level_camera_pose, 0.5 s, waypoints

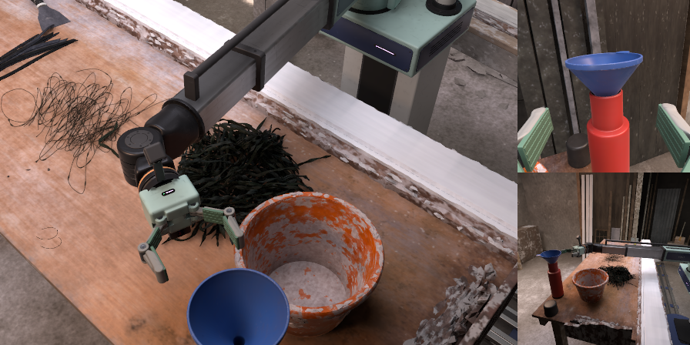R -71 635 436, 46 -9 -88, -89 2 -46, 96. Camera 906, 0 73 68, 100 0 0
R482659359546491412411502454096

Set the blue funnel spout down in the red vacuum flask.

R479657364546491412412502453096
